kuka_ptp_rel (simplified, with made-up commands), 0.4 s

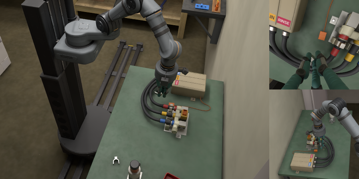R joints -15 47 38 98 -11 56 67, 533 -143 73, -4 8 -100, 89 -45 -7, 14. Torso joints 792. Camera 599 -1027 1035, -16 66 -73, 97 24 2

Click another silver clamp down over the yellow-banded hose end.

PTP_REL {A1 0.12, A2 10.41, A3 -3.92, A4 6.28, A5 21.85, A6 -6.20, A7 -28.76}
GRIP(6.3)
